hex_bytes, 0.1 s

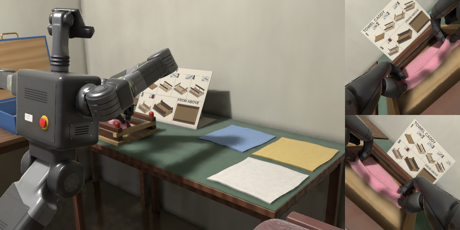R -240 515 1635, 7 99 11, 55 -13 83, 2, tips 16 41 123, 23 59 125, 7 58 125, -10 43 56, -22 42 51. L -374 523 1766, 11 99 8, -80 13 -59, 2, tips 16 -41 122, 22 -58 125, 5 -57 124, -10 -43 56, -22 -42 51. Base. Camera 1349, -1 29 96, 100 3 0

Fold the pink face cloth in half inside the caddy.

7FE7E080D800800800FFF80080080080080080080080080080080080080080080080F81A80D800800800FFF800800800800800800800800800800800800800800800800800800
